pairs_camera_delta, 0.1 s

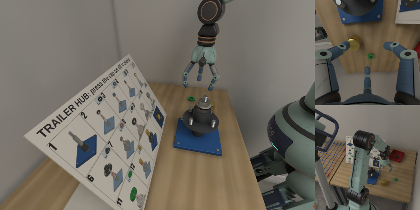R 168 -90 612, -1 83 56, -69 -42 60, 89, tips 0 -54 146, 45 25 147, -44 26 147. Base. Camera 418, 1 -83 -56

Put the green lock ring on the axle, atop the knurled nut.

position x=+1 y=-1 z=+22 rotation rx=+0.4 ry=-2.7 rz=-1.4 grip=-16 thumb thumb_x=+0 thumb_y=+1 thumb_z=+0 index index_x=-3 index_y=-2 index_z=-1 middle middle_x=+3 middle_y=-2 middle_z=+0 | base forward=+0 left=+0 turn_left=+0.0
